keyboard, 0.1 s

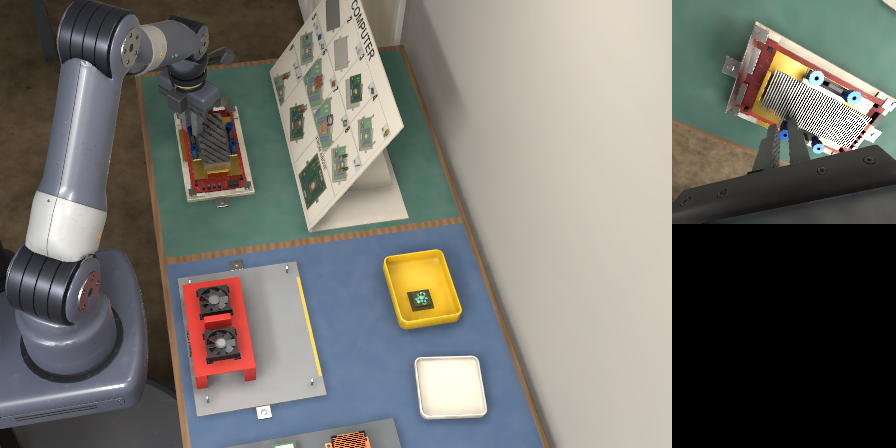R -194 1391 1257, 0 100 0, 82 0 -57, 13. Base. Camera 2269, 5 80 60, 100 -6 0

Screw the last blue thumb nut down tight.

> a1 w1 q8 z15
